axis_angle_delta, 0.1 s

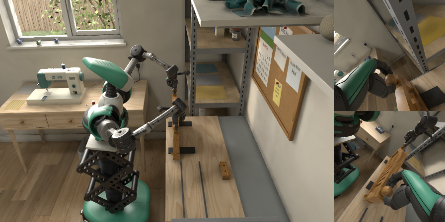R 442 -182 256, -1 -1 -100, -4 100 -1, 29, tips 14 25 124, 24 69 125, 6 69 125, -10 40 64, -21 40 58. L 442 267 251, 0 -1 -100, 2 -100 1, 27, tips 16 -26 124, 24 -68 125, 6 -69 125, -10 -40 63, -21 -39 57. Base. Camera 425 -1531 1185, -2 85 -52, 100 1 -3

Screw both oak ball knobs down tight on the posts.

right position: -0.1 0.1 0.0; rotation: 0.02 -0.02 -1.00 21.3; gripper: 1.4; thumb: 0.2 1.1 -0.2; index: -0.1 -0.6 -0.1; middle: 0.0 -0.6 -0.2; ring: 0.0 0.0 -0.3; little: 0.1 0.0 -0.2
left position: 0.0 0.0 0.1; rotation: 0.01 -0.01 -1.00 18.1; gripper: 1.2; thumb: 0.0 -1.1 -0.3; index: -0.1 0.7 -0.1; middle: 0.0 0.7 -0.2; ring: 0.0 0.0 -0.3; little: 0.1 0.0 -0.2
base: 0.0 0.0 0.0
